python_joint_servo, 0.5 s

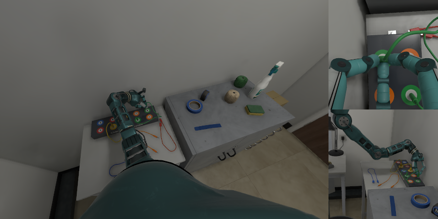R joints -16 39 69 -55 -76 -148, 636 -5 108, 6 -52 -85, -87 38 -30, 6, tips 0 -15 151, 15 8 151, -2 1 150. Torso joints 648. Base. Camera 103 -17 735, 59 -14 -79, -23 -97 0
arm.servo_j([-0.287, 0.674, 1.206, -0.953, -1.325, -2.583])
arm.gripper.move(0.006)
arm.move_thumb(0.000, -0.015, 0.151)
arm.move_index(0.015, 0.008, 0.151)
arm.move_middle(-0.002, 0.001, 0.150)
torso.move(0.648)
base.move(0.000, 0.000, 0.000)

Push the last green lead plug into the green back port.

arm.servo_j([-0.304, 0.687, 1.104, -1.002, -1.270, -2.575])
arm.gripper.move(0.000)
arm.move_thumb(0.001, -0.003, 0.145)
arm.move_index(0.003, -0.004, 0.143)
arm.move_middle(0.000, -0.001, 0.148)
